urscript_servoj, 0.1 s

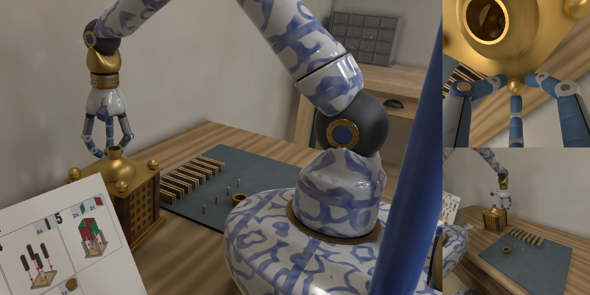R joints -1 38 2 89 -2 53 -8, 576 23 169, 0 -1 -100, 98 21 0, 28, tips 0 -22 146, 19 11 147, -19 11 146. Torso joints 576. Base. Camera -61 612 542, 46 -80 -39, -85 -52 6
servoj([-0.0221, 0.6714, 0.0361, 1.5510, -0.0344, 0.9231, -0.1380])
rq_move(204)
set_thumb([0.000, -0.022, 0.146])
set_index([0.019, 0.011, 0.147])
set_middle([-0.019, 0.011, 0.146])
set_torso([0.576])
set_base([0.000, 0.000, 0.0000])

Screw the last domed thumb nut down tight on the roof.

servoj([0.0646, 0.6768, 0.1617, 1.5524, -0.1344, 0.9238, -0.5981])
